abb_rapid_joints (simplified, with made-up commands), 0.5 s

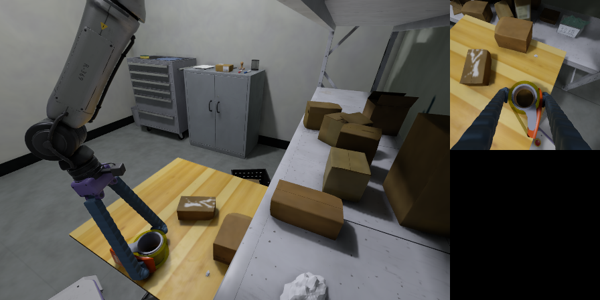R joints 22 81 134 9 -53 -153, 459 -223 39, 23 -22 -95, -81 -59 -6, 114. Torso joints 330. Camera 332 -663 620, 63 61 -49, 70 -71 1
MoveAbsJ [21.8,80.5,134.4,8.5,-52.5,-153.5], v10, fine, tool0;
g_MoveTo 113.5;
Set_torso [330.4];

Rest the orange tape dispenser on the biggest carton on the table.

MoveAbsJ [21.9,77.1,136.1,8.8,-50.6,-154.3], v30, fine, tool0;
g_MoveTo 104.2;
